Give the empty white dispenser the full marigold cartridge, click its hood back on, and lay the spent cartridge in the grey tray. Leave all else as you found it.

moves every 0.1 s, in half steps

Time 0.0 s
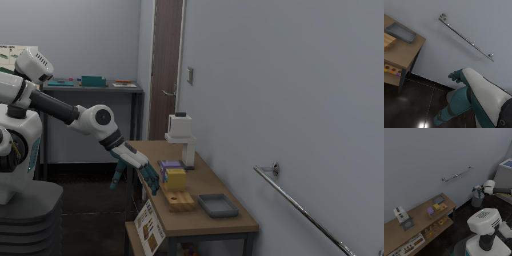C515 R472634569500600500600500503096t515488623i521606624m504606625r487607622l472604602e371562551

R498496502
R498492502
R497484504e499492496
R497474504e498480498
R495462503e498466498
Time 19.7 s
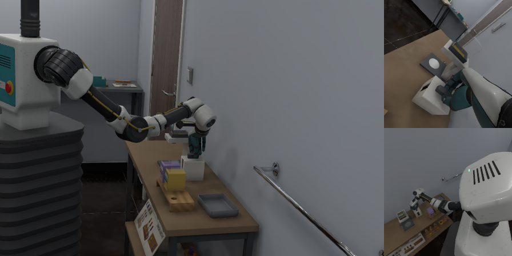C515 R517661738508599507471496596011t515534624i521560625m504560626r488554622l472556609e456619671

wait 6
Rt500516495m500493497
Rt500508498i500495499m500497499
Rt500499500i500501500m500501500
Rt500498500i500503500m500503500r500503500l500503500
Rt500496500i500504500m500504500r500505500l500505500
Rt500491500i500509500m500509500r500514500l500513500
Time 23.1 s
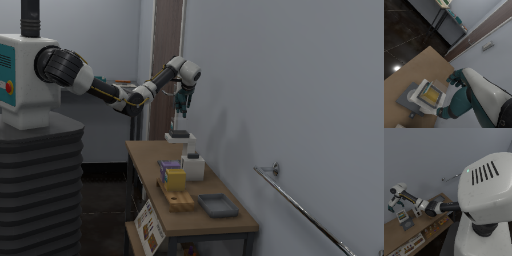C515 R500625769509600503471500596071t515504625i521589626m504589626r487590621l472592608e448601697

R490496511
hold
R496496501
hold
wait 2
R498512502t500501500m500499500r500497500l501497501
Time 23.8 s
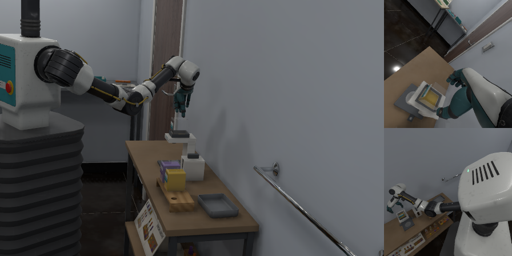C515 R499625770510599503471500596071t515504625i521589626m504589626r487590621l472592608e448601698

R498526502t500506500i500498500m500498500
R498540502t500501500i500501500m500499500
R498542500t500505500i500497500m500498500
R496538499t500501500i500499500m500499500
R496526499t500505500i500497500m500498500
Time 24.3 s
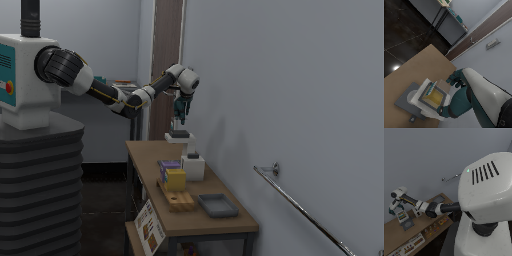C515 R499634771509600503471500596064t515508625i521587626m504587626r487587621l473589609e447604696

R496514499t500501500i500500499m500499500
Rt500498500i500499500
hold
Rt500505500i500493501m500494500r500494500l500496500
Rt500501500i500499500m500499500l500494500
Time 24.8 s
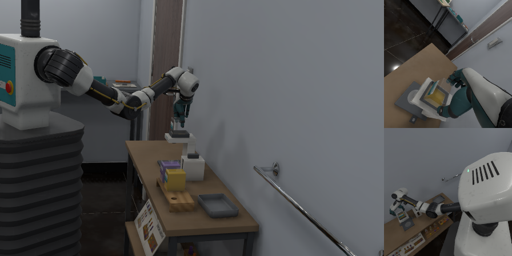C515 R499636771510599503471500596062t515508625i521585626m504585626r487586621l473588610e446605696

Rt500505500i500498500m500499500r500495500
Rt500507500i500496500m500495500r500495500l499497500
Rt500508500i500491500m500495500r500495500l500496500
Rt500498500i500496500m500495500r500495500l500496500
Ri500501500r500501500l500496500
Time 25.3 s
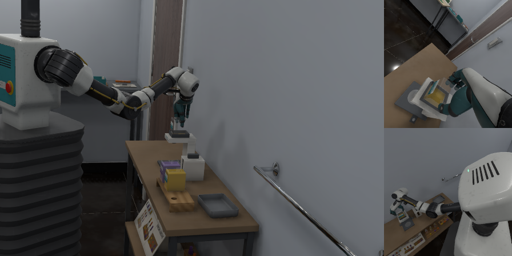C515 R499636771510599503471500596052t515513625i521579626m504580626r487578622l473580609e446605696

Rt500505499i500498499r501500500l500496500
Rt500511499i500495499m500498499r500499500
Rt500513498i500493499m500497499
hold
Rt500512498i500493499m500495499l500499500
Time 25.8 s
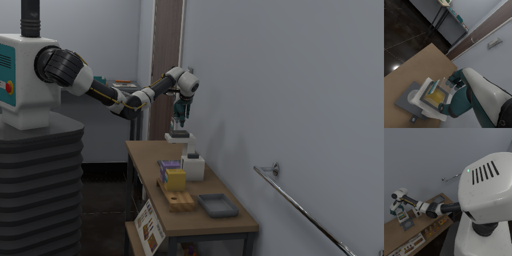C515 R499636771510599503471500596050t515514624i521579625m504579625r487578622l473576609e446605696

R496484499t500512499
R496464499
R498438500m500496499
R499420496
R504406482500504500500
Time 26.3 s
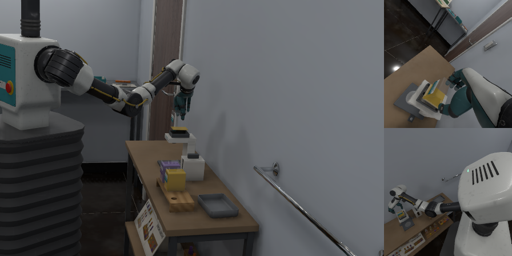C515 R499626771510599503471500596050t515514624i521578625m504578625r487578622l472575609e448601697

R511404463500510502500
R523416441499518504500
R532438420499522504500
R537464406501526506500
R538492400501526506500
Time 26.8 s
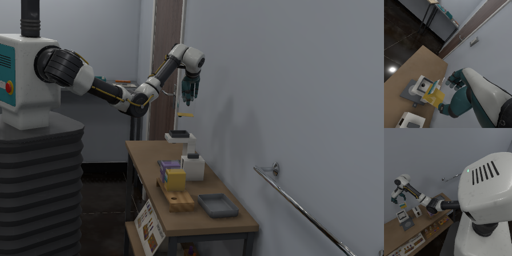C515 R506608755507600503486498599050t515514624i521578625m504578625r487578622l472575609e455602691

R538516400501526506500
R538534404499526504500
R535542408499526504500
R535544408499526506500
R535542406501524506500
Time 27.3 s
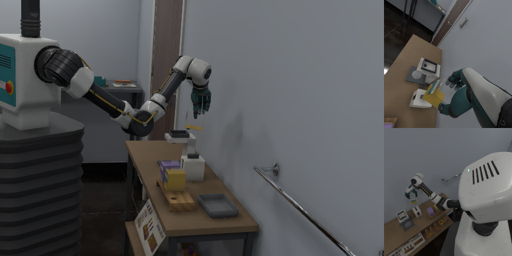C515 R516617730503600502510498599050t515514624i521578625m504578625r487578622l472575609e461615670

R536542404501524504500
R536542404501524504500
R535540406501524504500
R535542406501524504500
R535542406501524504500
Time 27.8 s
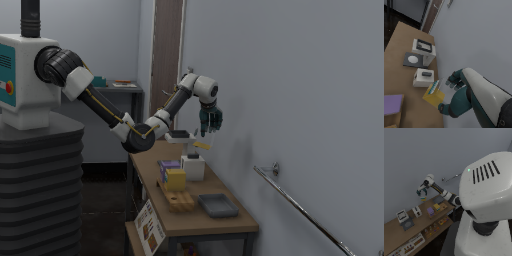C515 R525627708500600503529497596050t515514624i521578625m504578625r487578622l472575609e465620640

R533540406499524504500
R534540404499524504500
R533540406501524504500
R534540404501524504500
R534540404501524504500
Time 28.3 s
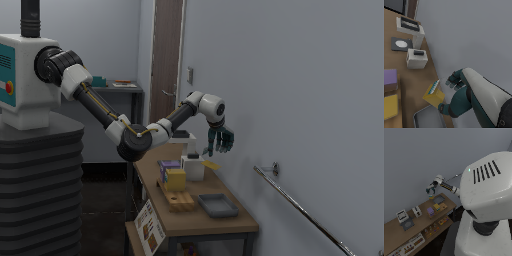C515 R536640681496600504550498586050t515514624i521578625m504578625r487578622l472575609e465614612

R534542404501524504500r501498499
R530548413501522504500
R524558431500518502500
R517560454500512502500
R507550477
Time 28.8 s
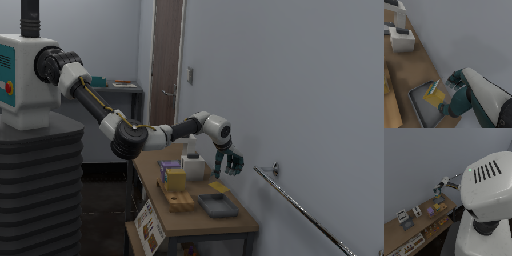C515 R543654661494600506564499577050t515513624i521578625m504578625r488578621l472575609e463608598

R501530494
R498512500
hold
R496496501
hold
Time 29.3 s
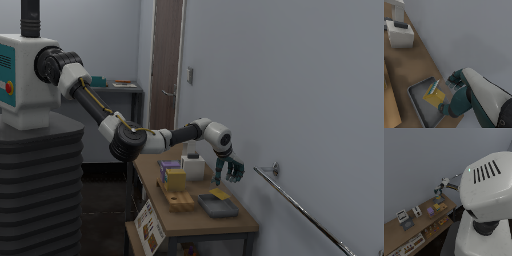C515 R544658660494600506565499576050t515513624i521578625m504578625r488578621l472575609e462609599

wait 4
R500496502
hold
hold
hold
R498498502500494500500
